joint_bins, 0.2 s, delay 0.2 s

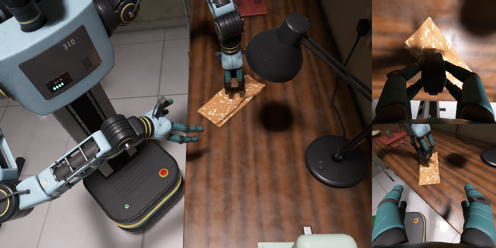R joints 62 22 -72 106 79 -52 79, 399 149 150, -1 79 -62, 100 -5 -7, 112, tips 19 -66 131, 19 66 131, -19 65 131, -19 -66 131. L joints -8 122 -19 122 103 -50 161, 360 419 76, 3 5 -100, 72 -70 -1, 25, tips 19 20 130, 19 -21 131, -19 -21 131, -19 20 131. Torso joints 640. Camera 846 -116 854, -49 31 -81, 68 72 -14

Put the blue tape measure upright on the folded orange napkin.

128 128 128 128 128 128 128 255 128 128 128 128 128 128 128 128 128 128 128 128 126 128 130 128 127 128 130 23 128 128 128 128 128 128 128 128 128 128 128 128 128
